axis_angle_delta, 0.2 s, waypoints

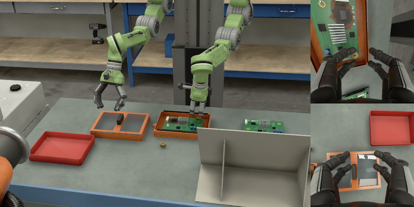R 560 -289 136, 46 -9 -89, -2 -100 9, 55, tips 19 -36 146, 18 36 147, -18 36 146, -18 -36 146. L 431 58 72, -30 -8 -95, -95 8 29, 29, tips 19 23 147, 18 -23 147, -18 -22 147, -18 22 147. Base. Camera 1821 212 917, -84 -20 -50, -21 98 -5

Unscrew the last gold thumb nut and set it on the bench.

right position: 0.0 0.0 0.0; gripper: 5.6; thumb: 0.0 0.0 0.0; index: 0.0 0.0 0.0; middle: 0.0 -0.1 0.0; ring: 0.0 0.1 0.0
left position: 0.0 -0.1 -0.1; rotation: -0.34 -0.11 -0.93 29.4; thumb: 0.0 0.0 0.0; index: 0.0 -0.1 0.0; middle: 0.0 0.0 0.0; ring: 0.0 0.0 0.0
base: 0.0 0.0 0.0
